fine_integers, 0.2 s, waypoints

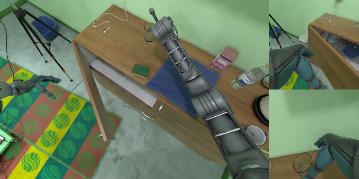R 794 -177 444, 58 31 -76, 47 -88 0, 96, tips 15 -12 123, 21 106 124, 4 106 125, -13 107 122. L 497 408 338, -17 -58 -80, -97 -6 25, 96, tips 15 12 123, 21 -106 124, 4 -106 125, -13 -107 122. Base. Camera 216 -4 962, 36 -3 -93, -7 -100 0
79353,-17692,44364,-27133,-6753,-10120,9600,1496,-1204,12306,2112,10566,12424,395,10634,12532,-1254,10669,12163,49650,40789,33795,19064,-16585,3582,9600,1504,1198,12309,2111,-10566,12424,396,-10620,12530,-1255,-10690,12154,0,0,0

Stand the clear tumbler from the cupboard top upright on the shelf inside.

79422,-17581,44250,-27140,-6772,-10117,9600,1492,-1200,12307,2112,10562,12425,393,10631,12533,-1256,10666,12164,49659,40799,33795,19066,-16584,3581,9600,1502,1198,12309,2111,-10566,12424,396,-10619,12530,-1256,-10691,12154,-5,7,-4
